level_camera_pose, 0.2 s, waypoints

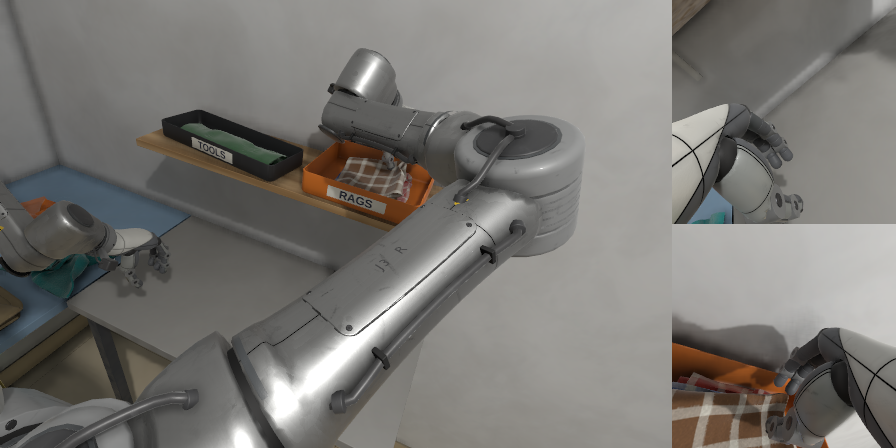R 177 322 734, 19 97 14, 73 -24 64, 34, tips 14 25 134, 25 76 136, 7 76 135, -11 76 132. L -338 624 625, 3 100 8, -47 9 -88, 40, tips 14 -23 134, 25 -79 135, 7 -79 135, -12 -79 132. Base. Camera 752, 7 57 82, 99 -13 0
R544581433519597514573476564034t500500500i500500500m500500500r500500500 L415656406503600508453509412040t500500500i500500500m500500500r500500500 B500500500

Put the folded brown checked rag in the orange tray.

R544580433519597513573476564034t499499500 Lm500500501r500499501
